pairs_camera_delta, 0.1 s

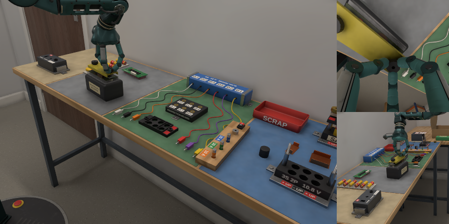R -216 -161 986, 3 88 47, 82 25 -52, 17, tips 0 -17 151, 15 9 151, -14 8 150. Base. Camera 1272, 2 -87 -49

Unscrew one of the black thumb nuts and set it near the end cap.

position x=+1 y=+1 z=+2 rotation rx=+0.5 ry=-18.9 rz=-10.7 grip=-15 thumb thumb_x=+0 thumb_y=+23 thumb_z=-13 index index_x=-29 index_y=-17 index_z=-21 middle middle_x=+28 middle_y=-16 middle_z=-21 | base forward=+0 left=+0 turn_left=+0.0
